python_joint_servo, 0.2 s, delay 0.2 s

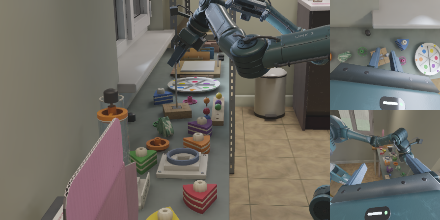R joints 42 32 -9 92 -59 87 -68, 468 -146 305, -7 99 -7, 95 9 30, 110. L joints 75 10 -62 75 -142 88 53, 642 36 177, 59 0 -81, 0 -100 1, 28. Torso joints 330. Camera 115 1322 483, 38 -87 -32, -92 -39 -4
right.servo_j([0.740, 0.553, -0.156, 1.614, -1.024, 1.517, -1.181])
right.gripper.move(0.110)
left.servo_j([1.303, 0.181, -1.084, 1.316, -2.479, 1.534, 0.929])
left.gripper.move(0.028)
torso.move(0.330)

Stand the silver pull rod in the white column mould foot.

left.servo_j([1.300, 0.183, -1.084, 1.316, -2.482, 1.528, 0.930])
left.gripper.move(0.000)
